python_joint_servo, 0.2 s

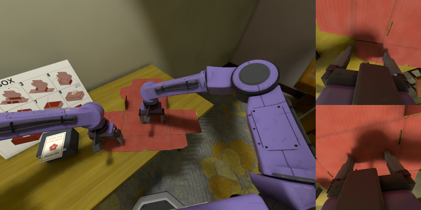R joints 114 14 53 90 -43 -73 89, 509 -43 15, 0 0 -100, -13 -99 0, 94. L joints 122 46 49 122 -58 -73 78, 416 163 22, 0 -5 -100, -13 -99 5, 94. Torso joints 635. Base. Camera 127 -13 569, 66 -11 -75, -16 -99 0
right.servo_j([1.983, 0.247, 0.925, 1.562, -0.755, -1.274, 1.547])
right.gripper.move(0.094)
left.servo_j([2.132, 0.801, 0.847, 2.129, -1.004, -1.277, 1.364])
left.gripper.move(0.094)
torso.move(0.635)
base.move(0.000, 0.000, 0.000)

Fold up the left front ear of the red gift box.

right.servo_j([1.957, 0.238, 0.917, 1.545, -0.771, -1.257, 1.538])
left.servo_j([2.102, 0.783, 0.849, 2.118, -1.030, -1.255, 1.372])
